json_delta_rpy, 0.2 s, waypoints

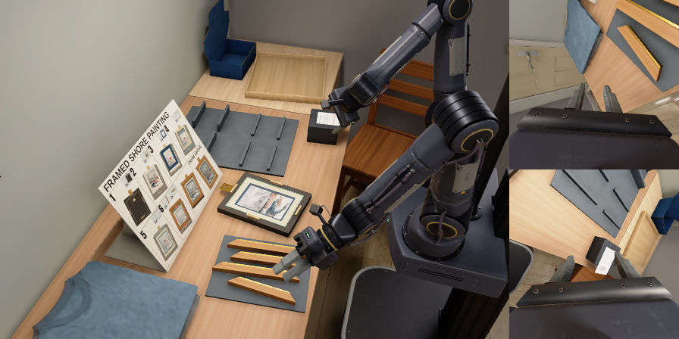R 412 -177 199, 41 -42 -81, 56 -59 59, 76. L 401 442 170, 65 49 -58, -48 -32 -82, 35. Base. Camera 256 1134 1080, 23 -73 -65, -95 -31 1

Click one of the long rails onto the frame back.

{"right": {"position": {"x": -0.2, "y": -0.1, "z": 0.0}}, "left": {"position": {"x": 11.1, "y": -11.8, "z": -1.6}, "rotation": {"roll": 10.4, "pitch": 7.3, "yaw": -11.2}}}
